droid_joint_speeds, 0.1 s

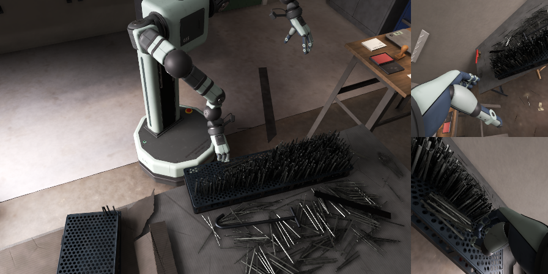R joints 106 19 33 102 51 37 23, 539 -231 104, 12 -3 -99, 86 -50 12, 0, tips 15 32 91, 16 45 92, 5 37 55, -8 35 50. L joints 152 41 48 113 60 -8 -23, 504 221 409, 0 0 -100, -100 0 0, 81, tips 13 10 103, 18 -89 104, 3 -89 105, -11 -90 102. Torso joints 623. Base. Camera 987 -880 1161, -42 49 -76, 73 68 4

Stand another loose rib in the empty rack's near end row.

[0.12, -0.32, -0.07, -0.14, 0.20, -0.19, -0.42, 1.00, 0.000, 0.000, 0.000, 0.000, 0.000, 0.000, 0.000, 0.000, 0.000, 0.000, 0.000, 0.000, 0.00, 0.00, 0.00, 0.00, 0.00, 0.00, 0.00, 0.00, 0.000, 0.000, 0.000, 0.000, 0.000, 0.000, 0.000, 0.000, 0.000, 0.000, 0.000, 0.000, 0.000, 0.000, 0.000, 0.00]
